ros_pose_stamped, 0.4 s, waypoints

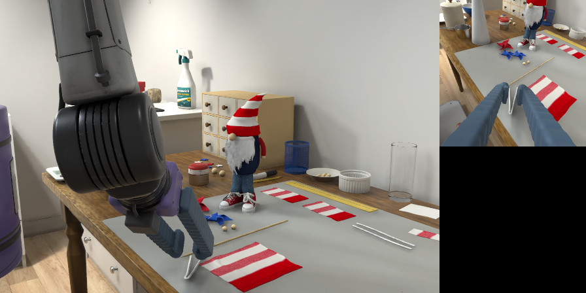R 360 -416 62, 52 61 -60, 75 -66 -2, 21. Camera 5 -1072 391, 53 82 -20, 84 -54 -1
pose: {position: {x: 0.3598, y: -0.4158, z: 0.0618}, orientation: {x: -0.817, y: -0.365, z: -0.404, w: 0.191}}
gripper: {position: 0.0210}

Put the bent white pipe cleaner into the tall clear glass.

pose: {position: {x: 0.3562, y: -0.4202, z: 0.0281}, orientation: {x: -0.817, y: -0.362, z: -0.408, w: 0.185}}
gripper: {position: 0.0160}
